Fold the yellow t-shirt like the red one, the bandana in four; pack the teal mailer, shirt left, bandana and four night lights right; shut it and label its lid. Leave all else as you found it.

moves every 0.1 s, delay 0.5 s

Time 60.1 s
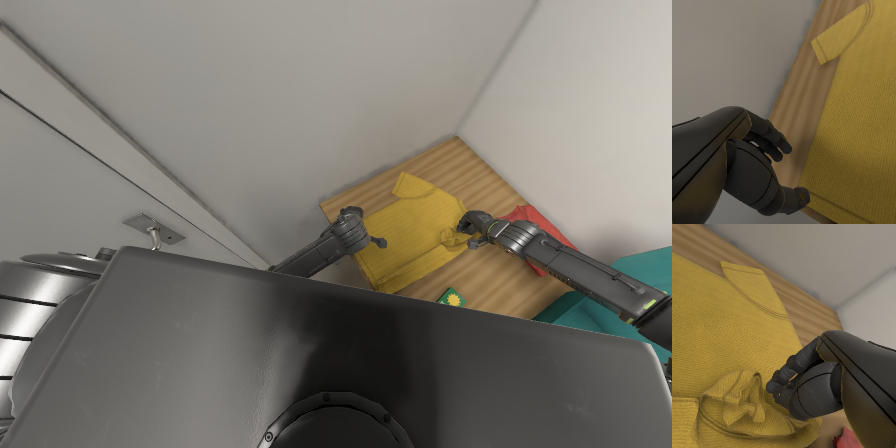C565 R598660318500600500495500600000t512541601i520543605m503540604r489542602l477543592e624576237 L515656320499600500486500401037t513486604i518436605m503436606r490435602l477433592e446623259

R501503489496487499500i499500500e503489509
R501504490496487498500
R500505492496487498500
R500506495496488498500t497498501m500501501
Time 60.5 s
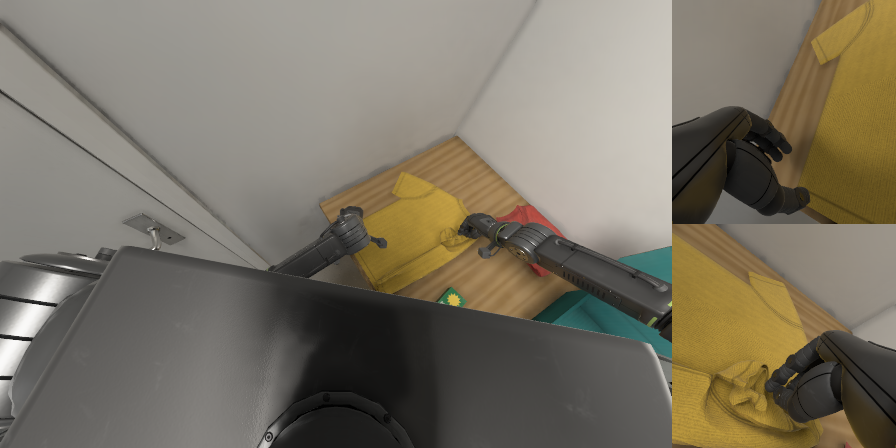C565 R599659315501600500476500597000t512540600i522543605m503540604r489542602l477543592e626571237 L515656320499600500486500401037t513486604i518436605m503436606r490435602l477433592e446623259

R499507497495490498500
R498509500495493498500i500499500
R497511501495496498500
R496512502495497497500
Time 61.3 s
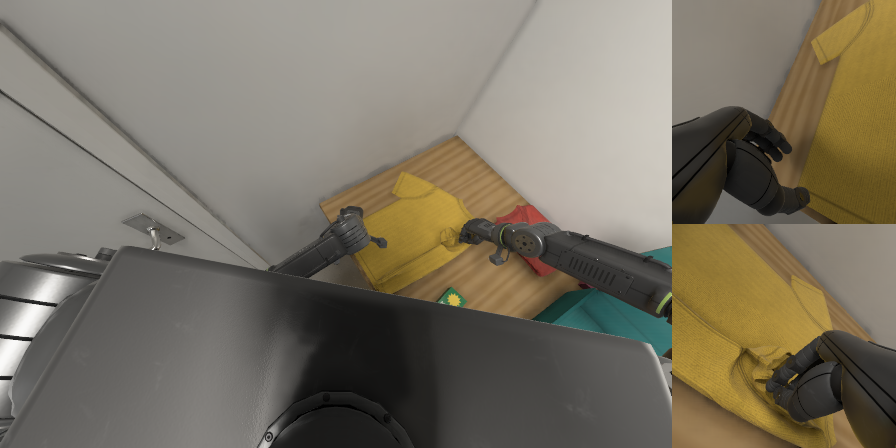C565 R600663311505599491452511587000t512540601i521543606m503540605r489542602l477543592e627568242 L515656320499600500486500401037t513486604i518436605m503436606r490435602l477433592e446623259

R495501507499500499500t501518494i498489495m501497498l500497500
R493501508t503528486i497483492m501494496
R492501510t503527485i495486493m501492496
R492500511499500499500m501493496
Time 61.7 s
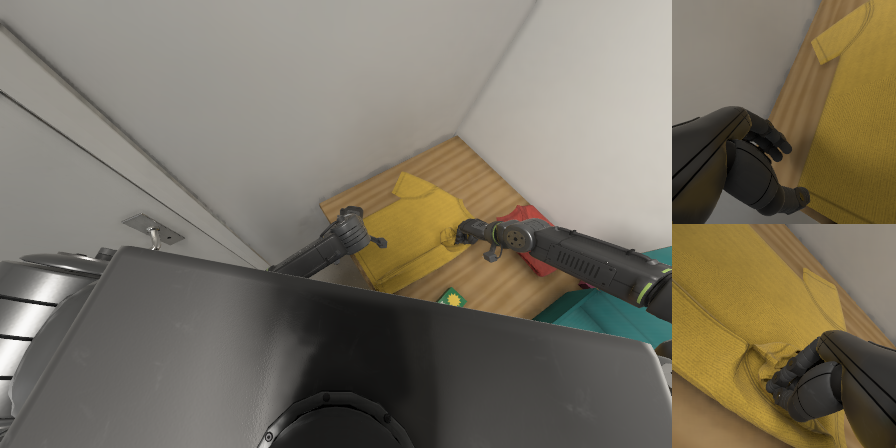C565 R599667312508599486450516585000t512540601i521543606m503540605r489542602l477543592e625570246 L515656320499600500486500401037t513486604i518436605m503436606r490435602l477433592e446623259

R492500512t506519488i499486492
R491500512
R491500512
R491500513499500499500t506518489
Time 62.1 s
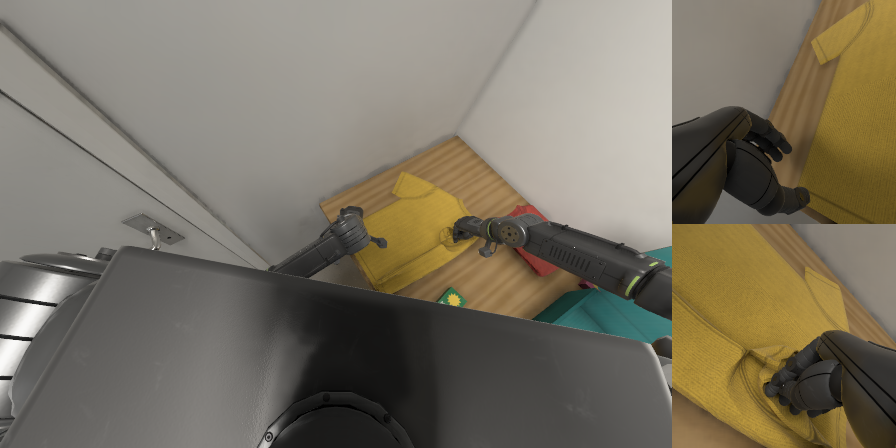C565 R597668314509598484450518585000t511551599i518538604m502540604r489538602l477541592e624572249 L515656320499600500486500401037t513486604i518436605m503436606r490435602l477433592e446623259

R492499513t507518489
R491499513
R491499512
R491500512i498486493
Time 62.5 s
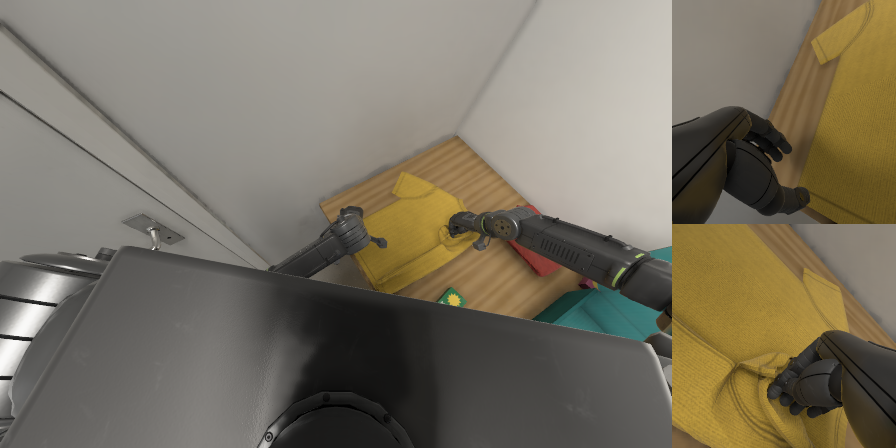C565 R595668319510598483450519585000t510553599i517537603m502540604r489538602l477540592e622574252 L515656320499600500486500401037t513486604i518436605m503436606r490435602l477433592e446623259

R491500512
R491500512
R491500512
R491499512
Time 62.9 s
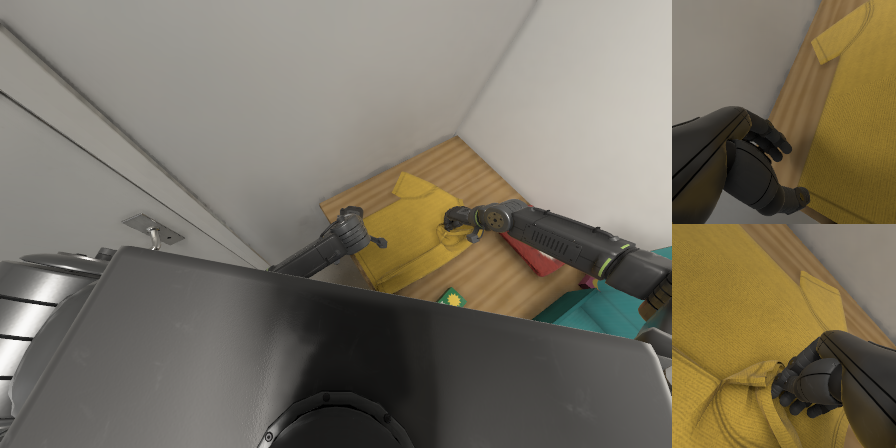C565 R592668323511598482450521584000t510553599i518538603m502540604r489538602l477540592e621576256 L515656319499600500486500401037t513486604i518436605m503436606r490435602l477433592e446623259

R491499513
R491499513
R490500513
R491500513
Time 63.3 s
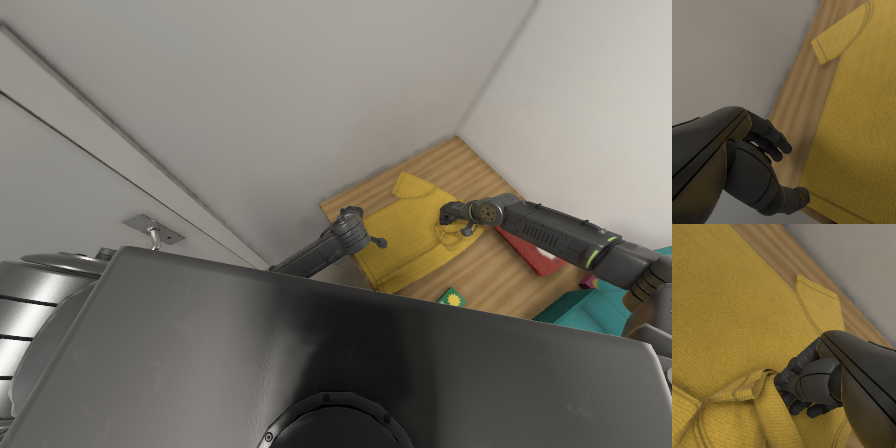C565 R590669327511598482450521584000t510553599i518539604m502539604r489538602l477540592e618577259 L515656319499600500486500401037t513486604i518436605m503436606r490435602l477433592e446623259

R490499513e491502515
R491499512
R490499512
R491499512
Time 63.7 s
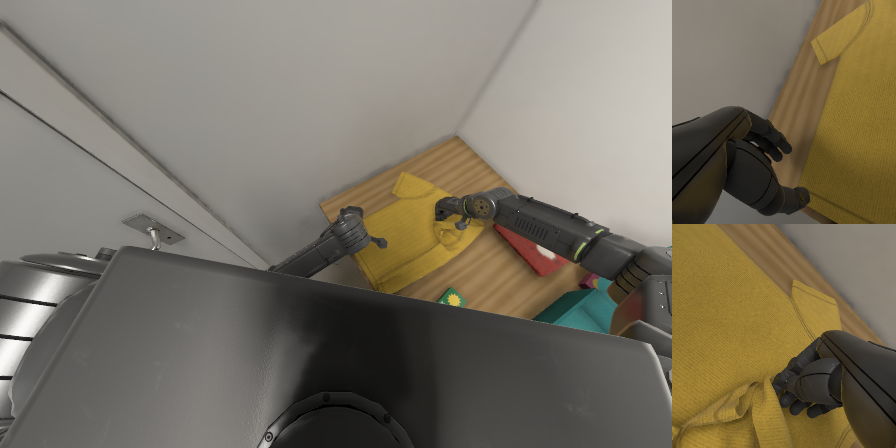C565 R587669332511598482450521584000t510554599i518539604m502538603r489538602l477540592e616579263 L515656319499600500486500401037t513486604i518436605m503436606r490435602l477433592e446623259

R490498512
R491497511502499501500t505510494i498489495m501498499r500502500l500501500
R491494510504499502500t503496501i499495498m501501501r500503500l500503500
R492490510506498503500t502483505i500505500m500508502r500509500l499507500
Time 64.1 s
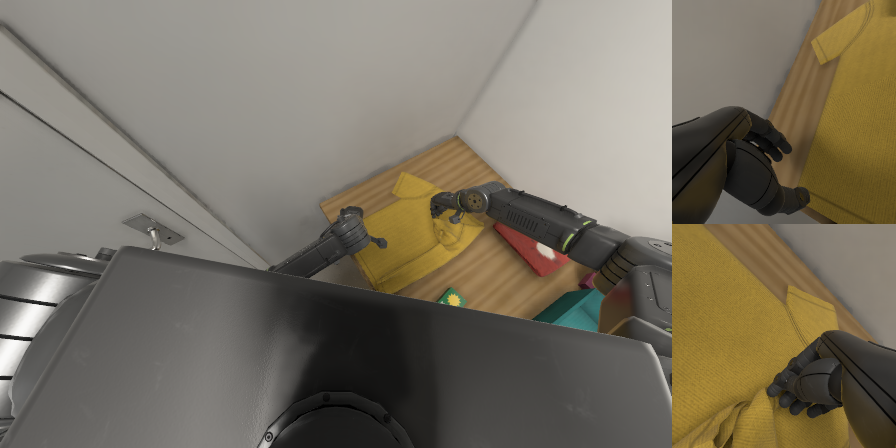C565 R584669336511598482450521584000t510554599i518539604m503538603r489538602l477540592e614580267 L515656319499600500486500401037t513486604i518436605m503436606r490435602l477433592e446623259

R493486509506498503500t500483505i500502500m500505502r500503500l500503500
R493484508506498503500t500479506i500508500m499509502r500506500l500504500
R494485506505498503500t499481507i501506501m499509504r500502500
R495488505504499503500t499477508i501512501m498514504r500506500l501505500
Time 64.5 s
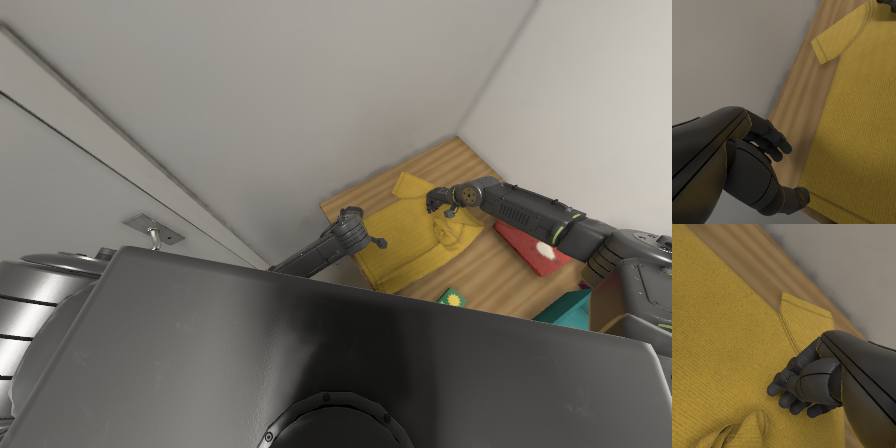C565 R581669340510598483450520584000t511553599i519541605m503537603r489539602l477541592e611581270 L515656319499600500486500401037t513486604i518436605m503436606r490435602l477433592e446623259

R496492503l500505500
R497495501t498477508i502512503l500504500
Rt498477507i502511503m499511505
Rm499511505
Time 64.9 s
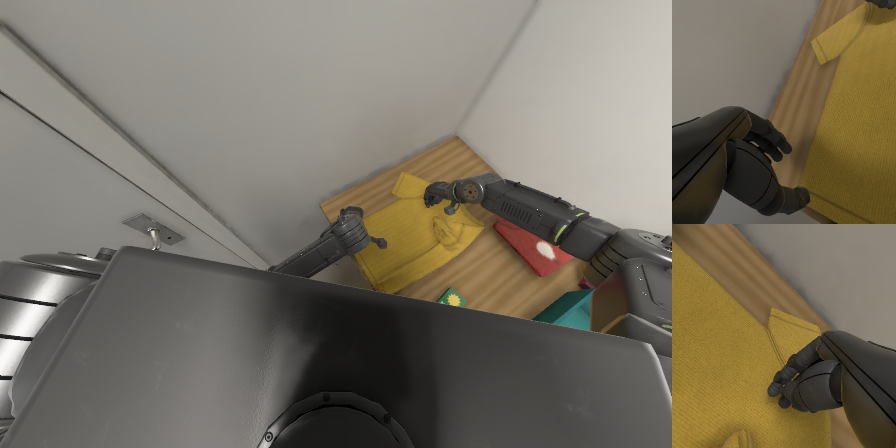C565 R579665344507599490447512584000t512550598i518539602m504536600r489545602l477546592e611580270 L515656319499600500486500401037t513486604i518436605m503436606r490435602l477433592e446623259

Rt497477506i503510503
Ri503511505
Rt496477507i503509504
R499499500i503512505l500501500
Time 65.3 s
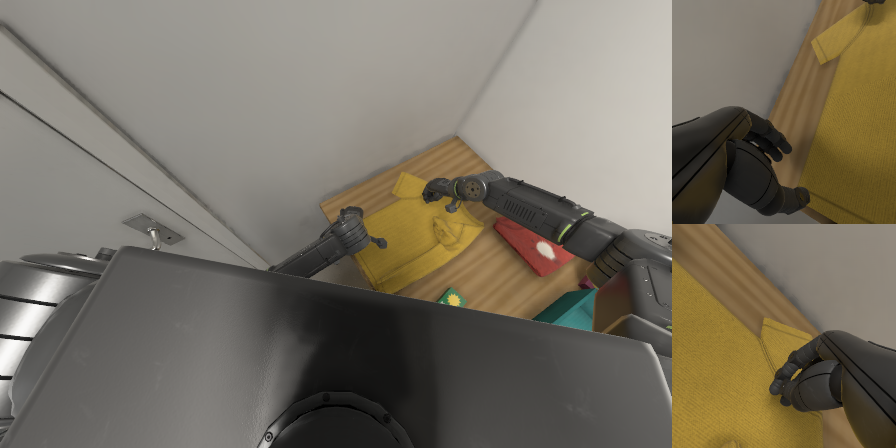C565 R578662345505600493447509584000t512550598i518540601m503538599r489550602l477551592e612580269 L515656319499600500486500401037t513486604i518436605m503436606r490435602l477433592e446623259

R498499501i503511504
R497499503501499500500t495477506i503512504r500502500l500502500 L499500499
R495499506501498500500m499511505 L499501500500499500500
R494499509502497501500t498491501i500503501m500507502r500503500l500502500 L499501500501498500500
R492499513502497501500t501497500i499501500 L499502500501497500500
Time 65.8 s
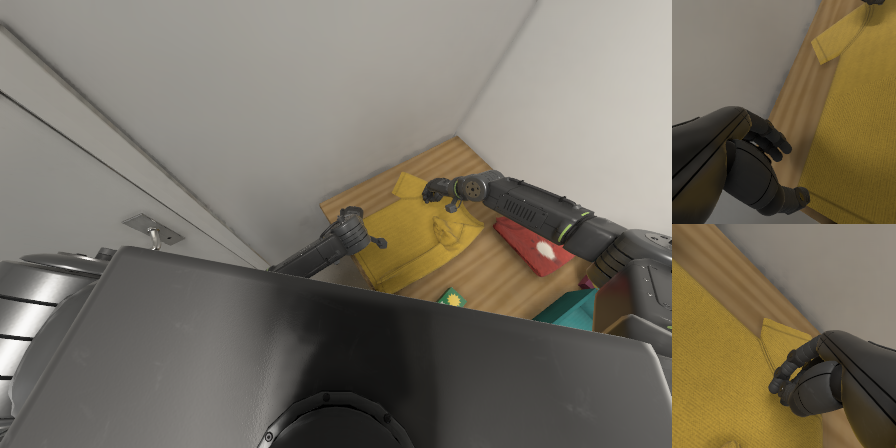C565 R578662345505600493447509584000t513548598i519542601m504538598r489550602l477552592e612579269 L515656319499600500486500401037t513486604i518436605m503436606r490435602l477433592e446623259

R491499516502496501500t502497500i498502500m501505501r500503500l500503500 L498503500501497499500
R490499518502496501500 L499504500501497499500
R490499518502495501500t502497500i498504500m500504500r500504500l500504500 L498505500501497499500
R490499519502495502500 L498505500501497500500
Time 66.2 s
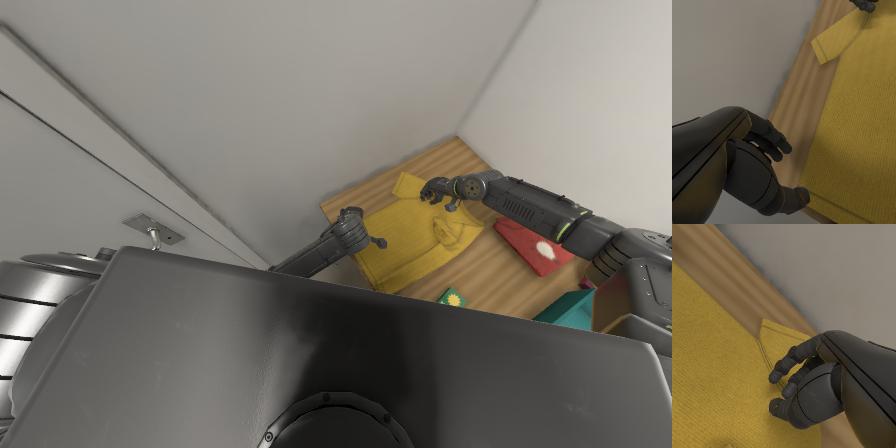C565 R578662346505600493446508584011t509527604i523553605m503549604r489552602l477554592e611580270 L515657319499600500486500401037t513486604i518436605m503436606r490435602l477433592e446623259

R490499518502495502500t501496501i498504500m500504500r500504500l500504500 L498506499501496500500
R490500517502495502500i499502500 L499506499501496499500
R490500517503495501500t501496500i499503500m500504500r500504500l500504500 L499506499501496499500
R490500516503495501500 L499507500501497499500
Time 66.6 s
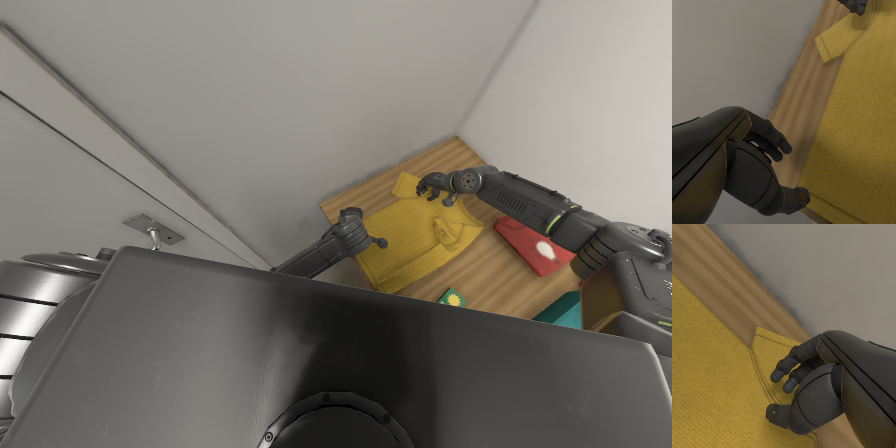C565 R575662351504600495442506581020t510523604i521555606m503555605r489555602l477556592e608581274 L515658320500600501490501401037t513486604i518436605m503436606r490435602l477433592e446623258

R491499516503495501500t501497500i499503500m500503500r500503500l500504500 L499507499501497500500
R491499516503496501500m500502500r500503500 L499507499
R492500516502496501500t501497500i500503500m500503500r500503500l500503500 L499508499
R492502515502496501500 L499509499
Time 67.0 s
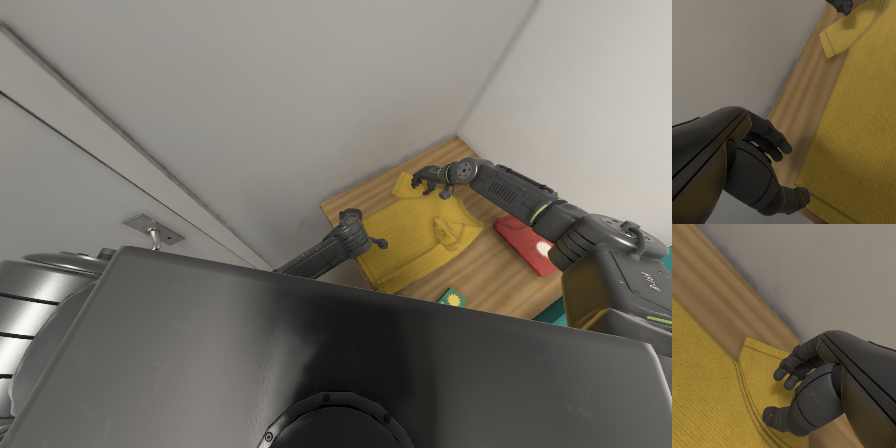C565 R572662358501600497437503578028t511519605i519560606m503559605r489559602l477561592e603584278 L514660320500600502494502400037t513486604i518436605m503436606r490435602l477433592e447623257

R492505514t500497500i500503500m500503500r500502500l500502500 L499509499
R492509512501497500500 L499509499
R493511511501498500500r500502500l500502500 L499509499
R494510508501498500500 L499508500
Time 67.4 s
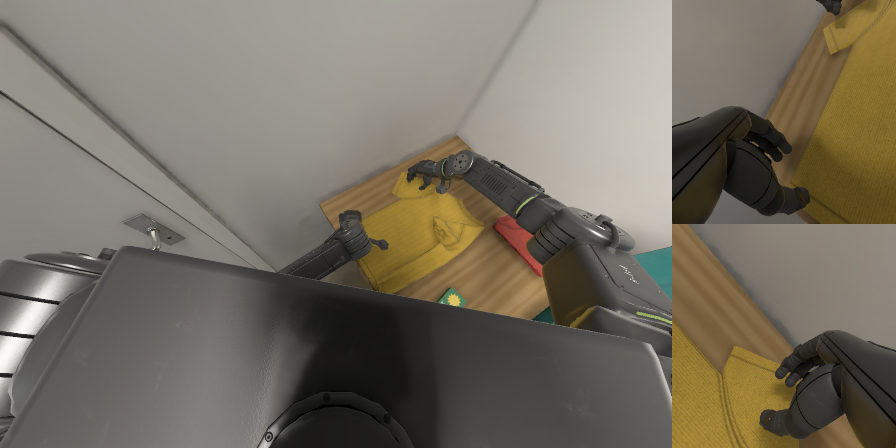C565 R569662364500600500433500574034t512516604i518563606m503563605r489563602l477565592e597586282 L515662320500600503497503400037t513486604i518436605m503436606r490435602l477433592e448623256

R496508506 L499506500
R497506503
L500502499
R498501499
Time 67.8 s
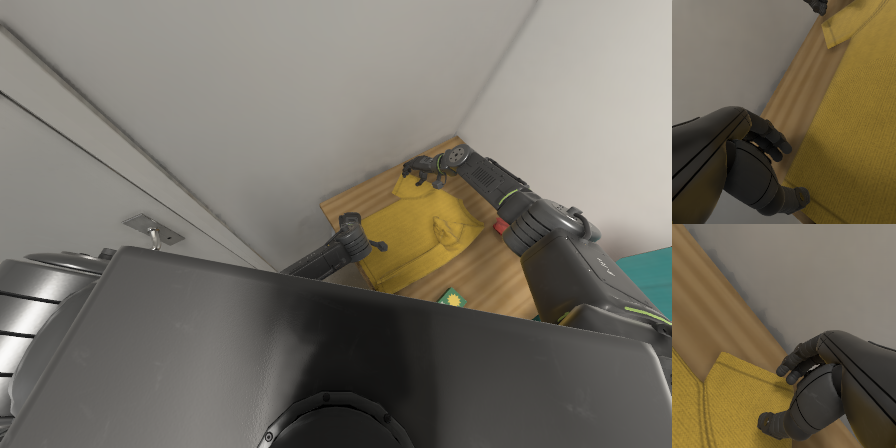C565 R567664369498600502430498571040t513513604i518566606m503566605r489566602l477567592e588588287 L514665320500600503498503400037t513486604i518436605m503436606r490435602l477433592e448623256

L500500499
hold
R499499498500499500500
hold
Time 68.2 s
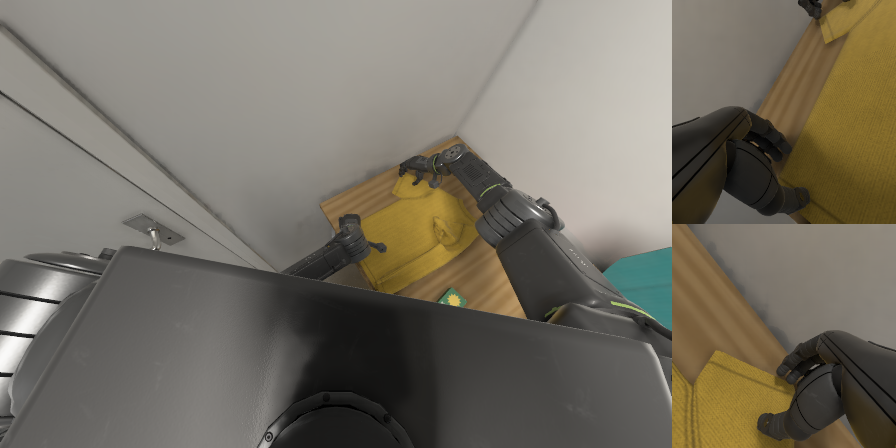C565 R566668372498600502429497570041t512513605i518566606m503566605r489567602l477569592e578589292 L514668320500600503497503400037t513486604i518436605m503436606r490435602l477433592e448623256

hold
R499498499
hold
hold
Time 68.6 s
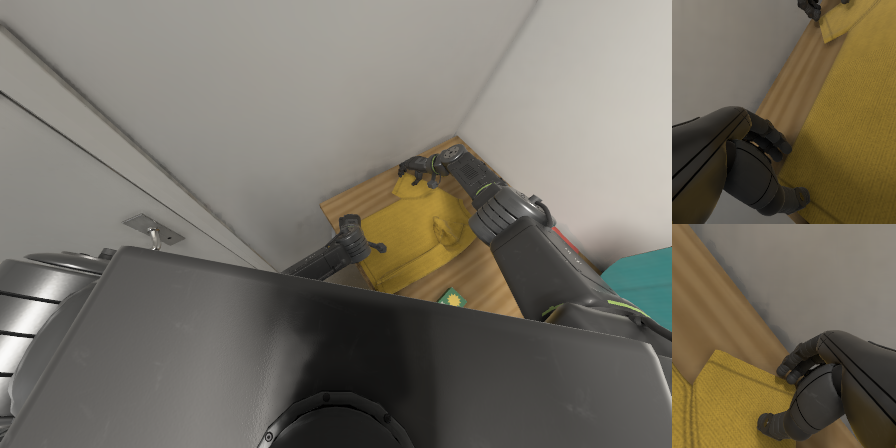C565 R565668372498600502429497570041t512513605i518566606m503566605r489567602l477569592e576588293 L515668320500600503497503400037t513486604i518436605m503436606r490435602l477433592e448623256

hold
hold
hold
R499498498e507501497 L499499499
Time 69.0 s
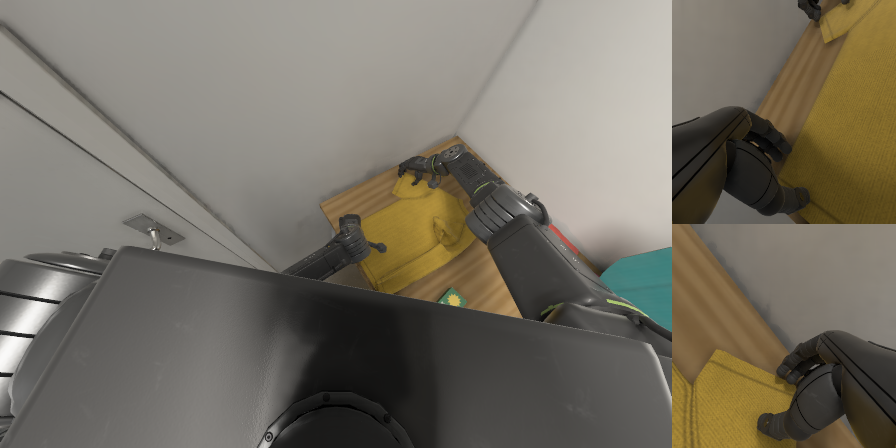C565 R565668372498600502428497570041t512513605i518566606m503566605r489567602l477569592e574588293 L515668320500600503497503400037t513486604i518436605m503436606r490435602l477433592e448623256

Re516505494 Le500505501
Re524509491 Le500510501
Re525511491 Le501514502
Re522512492 Le501516502
hold
Re509506497 Le501509502
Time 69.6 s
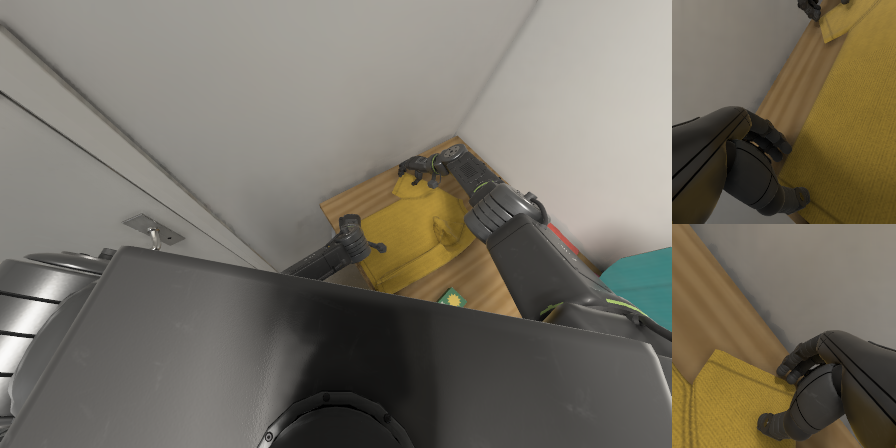C565 R565668372498600502428497570041t512513605i518566606m503566605r489567602l477569592e574588294 L515668320500600503497503400037t513486604i518436605m503436606r490435602l477433592e448623256

hold
hold
hold
hold
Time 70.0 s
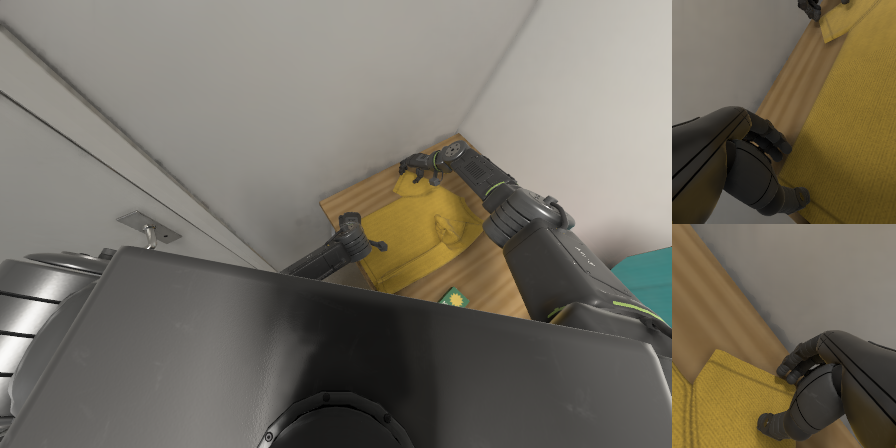C565 R565664372498600502428497570041t512513605i518566606m503566605r489567602l477569592e582587291 L514664320500600503497503400037t513486604i518436605m503436606r490435602l477433592e448623256

R499501498t500499500i500501500m500501500 L499501499500498500500
R498502499r500501500 L499502499500496500500
R497503499500499500500 L499504499500494500500
R497503499t500499500l500501500 L499505500500492500500
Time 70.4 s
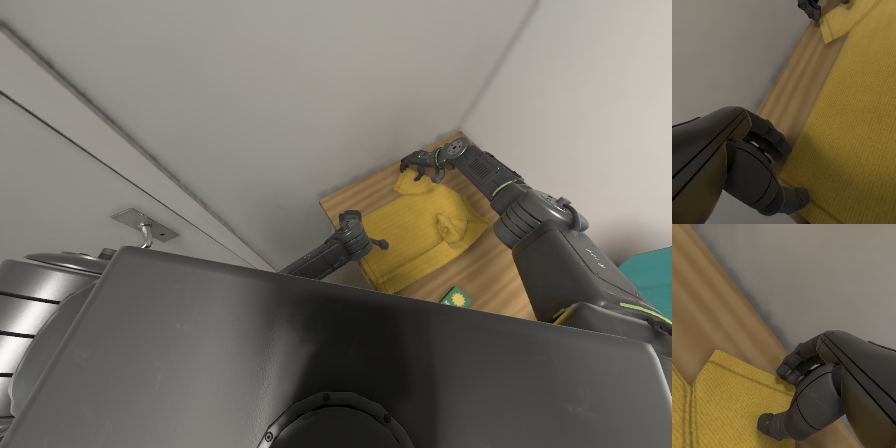C565 R565662372498600502428497570041t512513605i518566606m503566605r489567602l477569592e585586290 L514662320500600503497503400037t513486604i518436605m503436606r490435602l477433592e448623256

R497504499500498500500 L499505500500491500500
R496504499 L498505500500490500500e514500491
R497504499 L498505500500491500500e515500488
R497503499500499499500 L498504499500493500500e514499488
Le509499492
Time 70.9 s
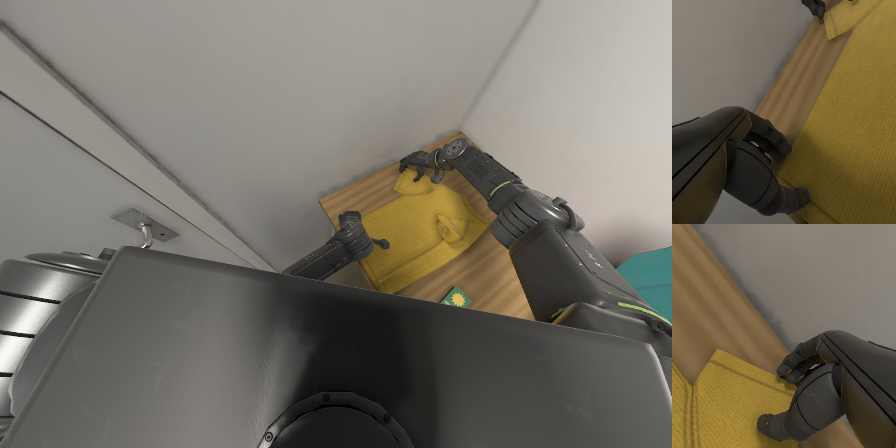C565 R565663372498600502428497569043t512512605i518567606m503567605r489568602l477569592e584587290 L514663320500600503502503400037t513486604i518436605m503436606r490435602l477433592e449623255

hold
hold
hold
R499500498 L500500499
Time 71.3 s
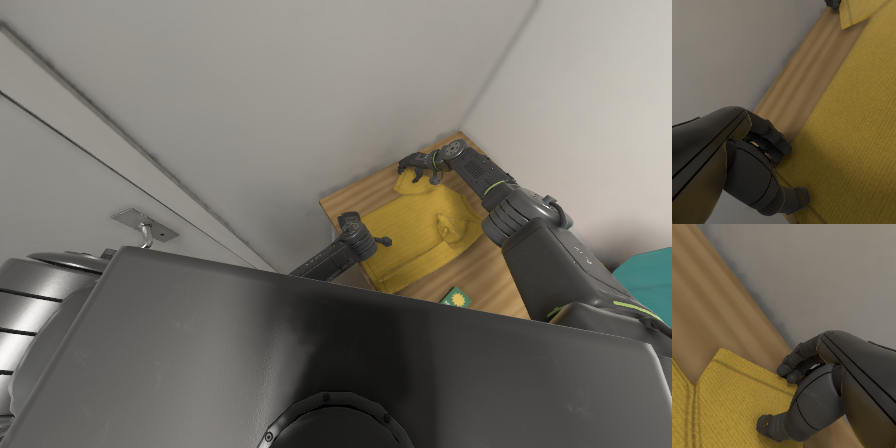C565 R564664372498600502427497568043t512511605i518567606m503567605r489568602l476570592e581587291 L514664320500600502513502401037t513486604i518436605m503436606r490435602l477433592e453623253

R499501498 L500502499
R499503498 L500503499
R499503499 L499504500
R499503499 L499505500
hold
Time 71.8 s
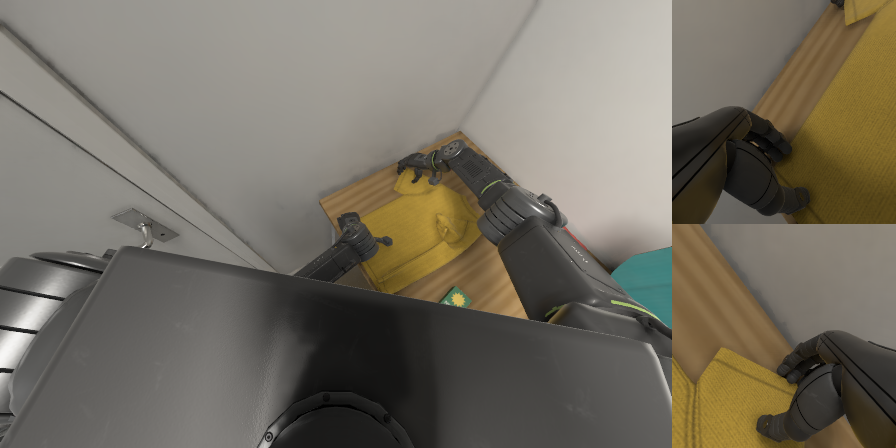C565 R564665372498600502426498568043t512511605i518567606m503567605r489568602l476570592e579587292 L514665320500600502515502401037t513486604i518436605m503436606r490435602l477433592e455623251

R499503498t500503500i500498500r500496500l500496500 L499504499t500497500i500502500m500501500r500505500l500505500
R501503498t501509500i500496500m500498500r500494500l500493500 L499503499500500500500t501492499i500504499m500503499r500507500l500507500
R502503497t502518497i500491498m500496499 L499503498t502484497i500508498m500505498
R502503496t503528493i499486497m500492498r500496500 L499503498t503476493i500512497m500507498l500503500
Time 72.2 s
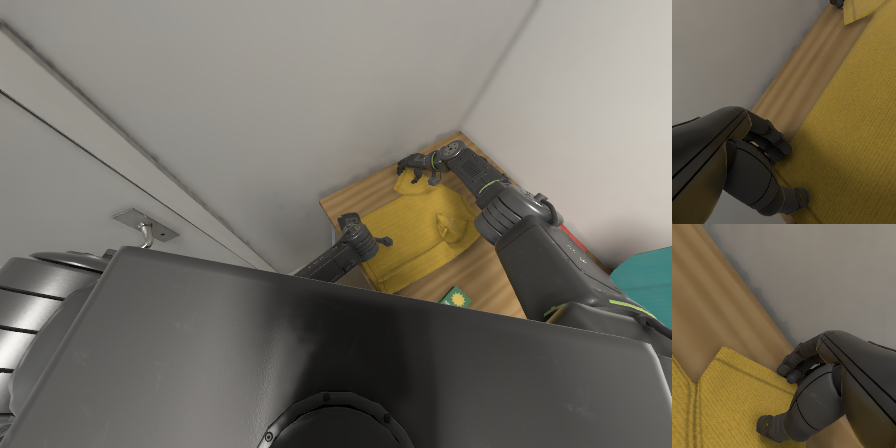C565 R564666373498600502426498568044t512511604i518567606m503567605r489568602l476570592e577587293 L514666320500600502515502401036t512485604i518436605m503436606r490435602l477433592e456623251

R501503496t503529490i499485496m500490498r500496500l500496500 L499503497t503475491i500513497m500508498r500503500l500503500
R501502496t501516495i500491498r500495500l500495500 Lt501485495m500506499r500503500l500504500
R502501496t500504500m500495501r500494500l500494500 L499501496t500495499m500504500r500505500l500505500
R503501495t499497503i500498501r500494500l500495500 L499502496t499500501i500504500r500505500l500505500
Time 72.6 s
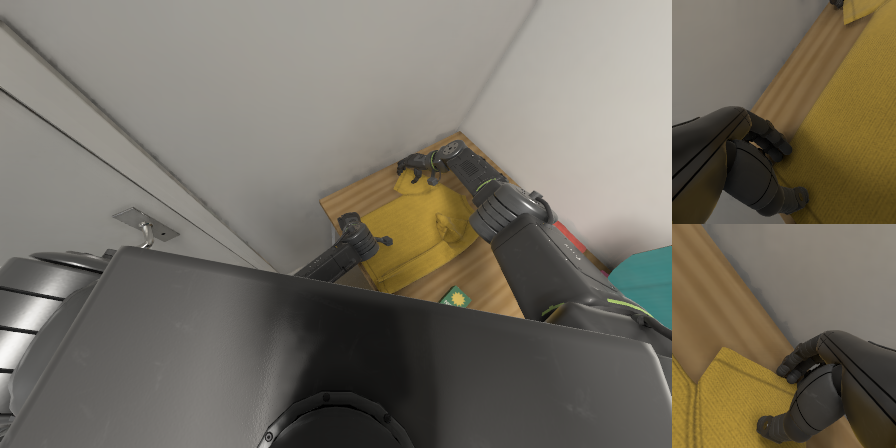C565 R564666373499600502426498568042t512511604i518565606m503567605r489564602l476566592e576587294 L514666321500600502515502401034t512484604i518438605m503437605r490439602l477438592e456623252

R503502495t499496503r500495500l501495500 L500503496t499501502m500502501r500504500
Rt499495502m500499501r500496500l501496500 L500503496t499503502i500502500r500503500l500503500
R503503496t499496502r500496500l500496500 Lr500503500
R503503496t500495502i500499501 L500503496t499503501i500501501m500501501l500502500
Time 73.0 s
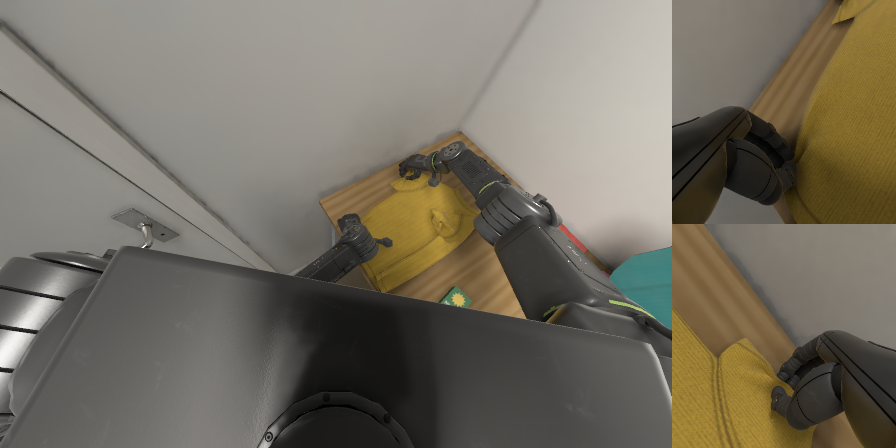C565 R564666372498600502426498568005t514537598i517552603m503557602r489559602l476560592e578588292 L514666319500600502515502401001t515462598i518449603m503446603r490444602l477442592e456623250

R503503495t500500501i500498500m500499501 Lt500498499i500503500m500502500
R503503495t500504499i500495499m500497501 L500504496t500495499i500504500
R503504495t501511496i500491497m500495500r500498500l500499500 L500504496t501488495i499508498m500504499r500501500l500501500
R504503495499500500500t501511495i500491497m500495499l500498500 L500503496t501488495m500505499l500502500
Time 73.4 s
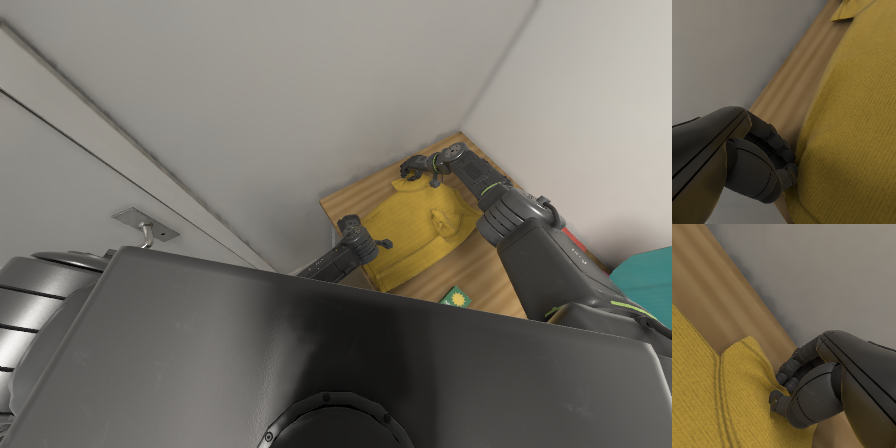C565 R565666372498600502426497568007t513534601i517552604m503554603r489552602l477554592e579588292 L514666319500600503515503401001t514464601i518451603m503448603r490449602l476448592e456623250

R503503495t502517492i500487496m501494499r500498500 L499504496t502484492i499511496m500506499r500502500
R503504495i499487495 L499504496t502486493r500502500l501502500
R503504495t503520490i499485494m500494498r500498500l500499500 L499504496t502484491i500514494m500506498r500503500l501502500
R503504495t503521489i499484494m500493498r500498500l500498500 L499504495t502484492l500502500
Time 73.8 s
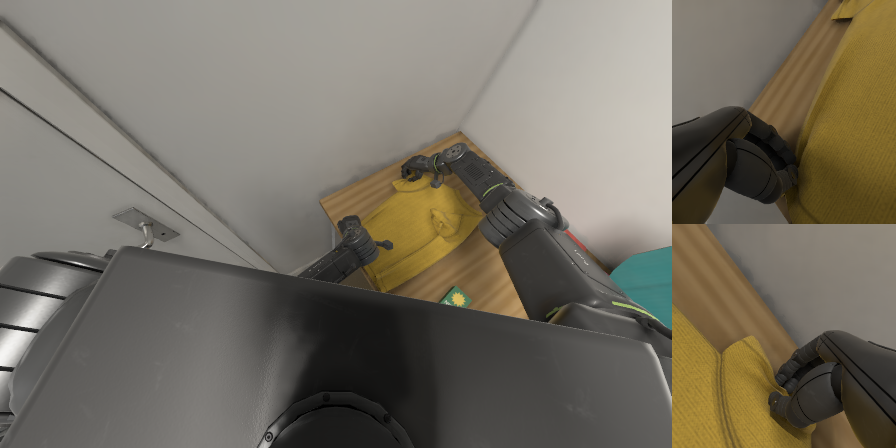C565 R566666371498600503426497568006t513534602i517551605m503553604r489550602l477551592e581588292 L515666318500600503515503401001t514464601i518452604m503449604r490451602l476449592e456623250

R503503495r500498500 Lt503483491i500515494m501505498r500502500l500502500
R503504495t503521488i499483493m500492497r500498499l500498500 L500503496t502483490i499516494m501504498
R503504495t503522488 L500504496t502482490i498517494m501504499r500502500l500502500
Rr500498500l500498500 Li498515494
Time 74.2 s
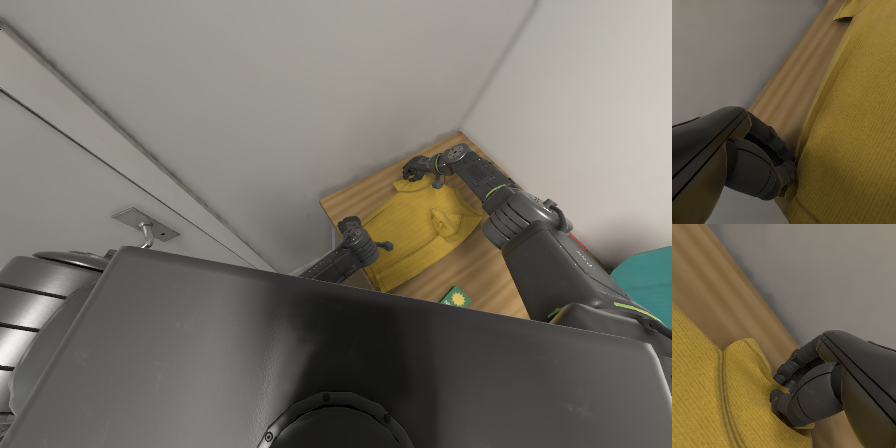C565 R567666370498600502426497568002t514536601i518550605m504550604r489548603l477549592e582588291 L515666318500600503515503401000t514460600i517451604m503453604r490453602l477451592e456623249

Ri499482493 L500503498m500503499
R500500500500500500500t503522488m501493498 L500500500500500500500t499511506i501499501m499497503r500503500l500503500
Lt499508506i499502501m499500503r500505500l500505500
Rt504523488m501493498r500499500 Li499503501m500501502
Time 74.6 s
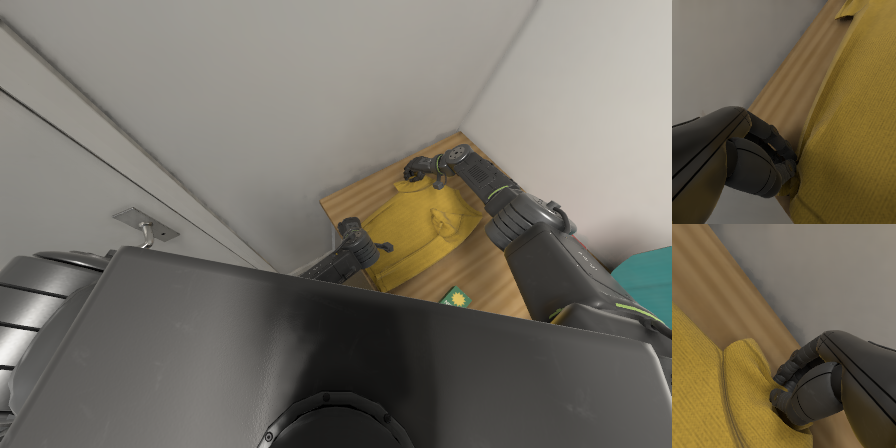C565 R567666370498600502426497568001t514536602i518550605m503549604r489546602l476547592e583589290 L515666317500600503515503401000t515456599i519453604m504457602r490455602l477454592e456623249

Ri503481492l501499500 Lt500503503i499505500m500503501
Rt504524487m501493497r500499500 Lt500500501i500508498m500504500
Rr500499500 Li500509497
Ri495481492m501493497r500498500l500499499 Lt501489496i499513496m500504498
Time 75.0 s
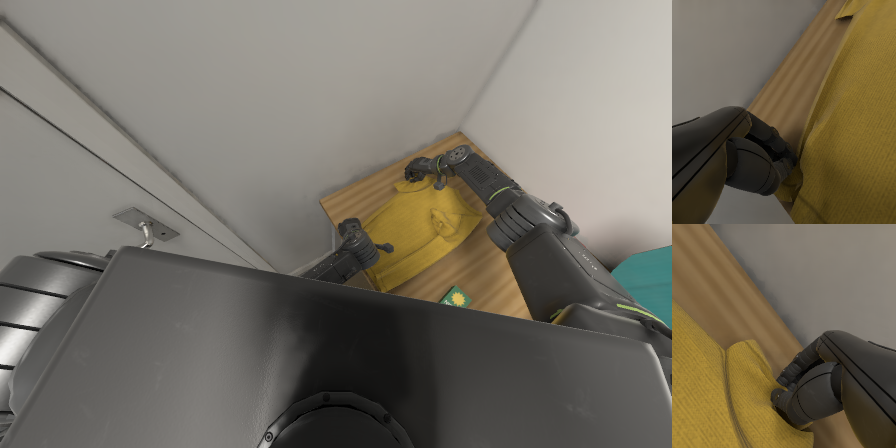C565 R568666369498600502426497568000t513537602i513550605m502547604r489544603l476545592e584589290 L515666316500600503515503401000t513456600i519453605m504457603r490457602l476456592e456623249

Lt503477489i497518492m501507496
Rt502523487 Lt505469483i496522490m501509495
Rm501492497l500499500 L499501499t505472483m502508495
Ri498480491 L499498499499500500500t504481489i497515493m501505497r500498500l500498500
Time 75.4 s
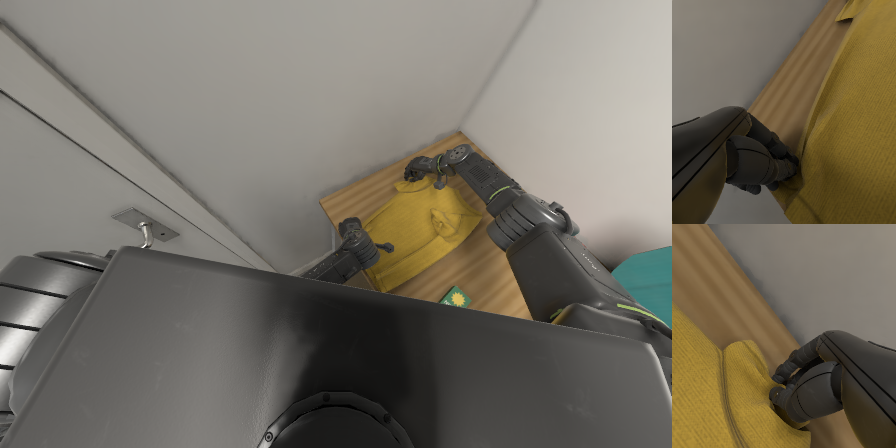C565 R567666370497600502426496568000t515538602i521549606m503546604r489543603l477545592e583589290 L515665316500600503515503401000t513459604i518454607m503460605r490462602l477460592e455623248

L499494499498500500500t502494497i498509496m500501499
Rt503523487 L499491500497500500500t501512502i500498499m500493501r500495499l501494500
L499490500t501509502i499500499m500497500r500497500l500496500e506499497
L499491500498500500500t500514503i500497500m500493501r500494500l500495500e508499495
